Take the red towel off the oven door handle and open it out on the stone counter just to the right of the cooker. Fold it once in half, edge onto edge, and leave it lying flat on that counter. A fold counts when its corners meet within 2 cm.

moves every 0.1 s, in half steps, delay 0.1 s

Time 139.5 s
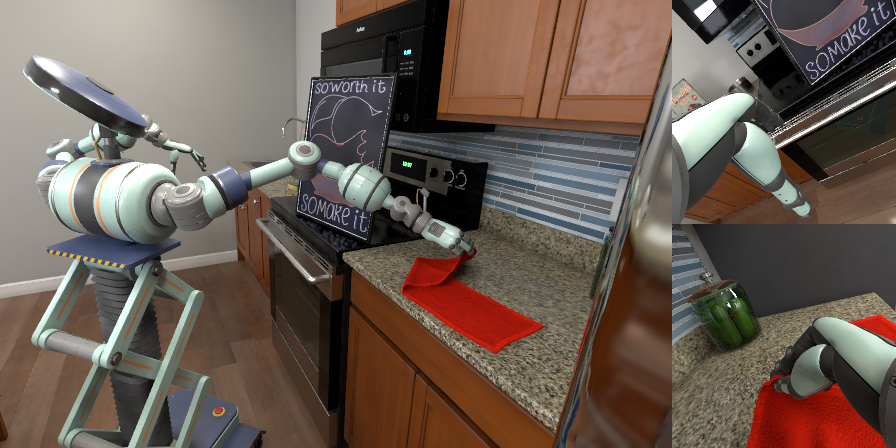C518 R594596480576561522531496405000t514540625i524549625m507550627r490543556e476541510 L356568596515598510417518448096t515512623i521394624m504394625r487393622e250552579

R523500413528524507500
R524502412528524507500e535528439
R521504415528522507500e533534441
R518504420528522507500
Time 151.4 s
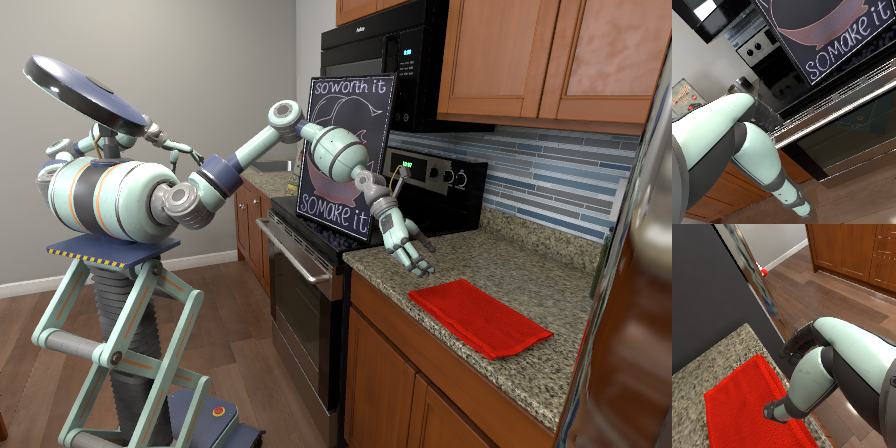C518 R545579433577564493473523407062t515509625i524585625m506585625r490540566e459510506 L356568596515598509417517447096t515512623i521394624m504394625r487393622e250552579

R403460490485488496500
R410462490485488496500
R444478492
hold
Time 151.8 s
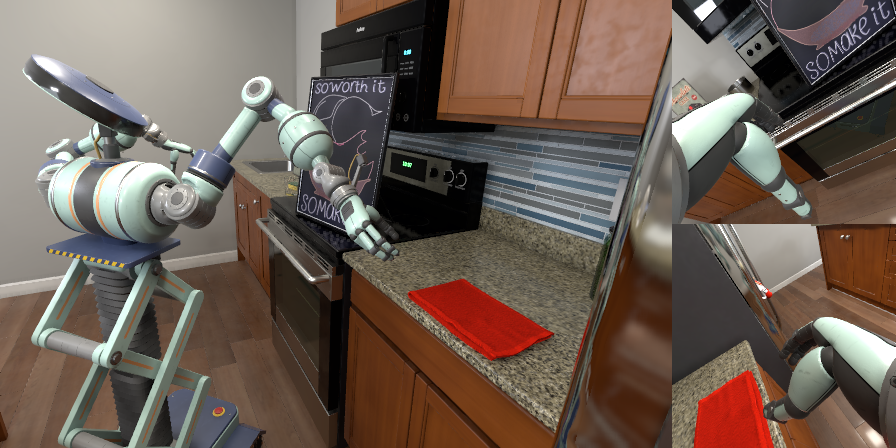C518 R527571431579561494481514403062t515509625i524586625m506585625r490540566e444498505 L356568596515598509417518447096t515512623i521394624m504394625r487393622e250552579

hold
hold
R500498497500500500500
hold
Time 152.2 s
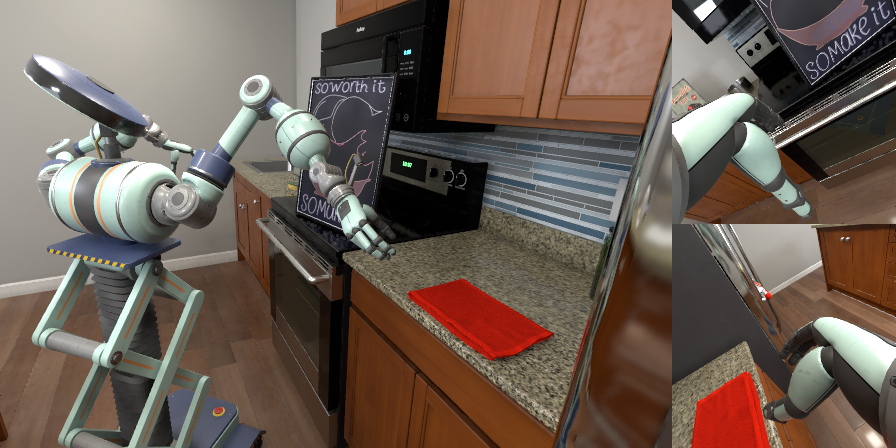C518 R528572432578562493481514403062t515509625i524586625m506585625r490540566e444498505 L356568596515598509417517447096t515512623i521394624m504394625r487393622e249552579

hold
hold
R500500497
hold
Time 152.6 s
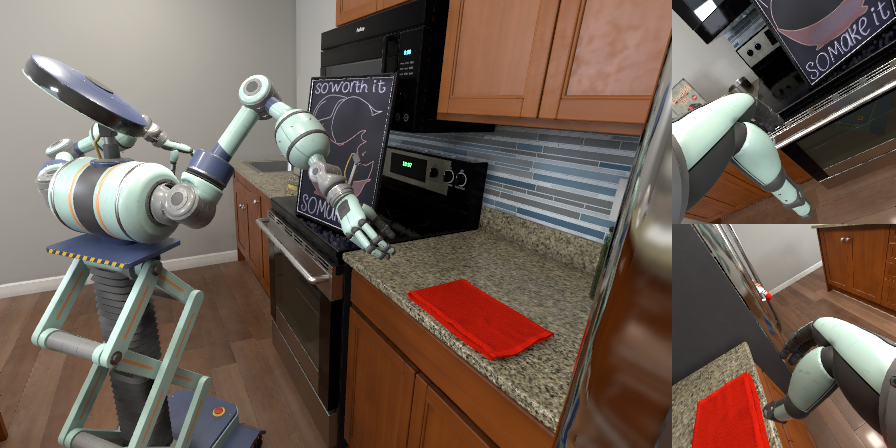C518 R528572431578562493481514403062t515509625i524586625m506585625r490540566e444498505 L356568596515598510417517447096t515512623i521394624m504394625r487393622e249552579

hold
hold
hold
hold
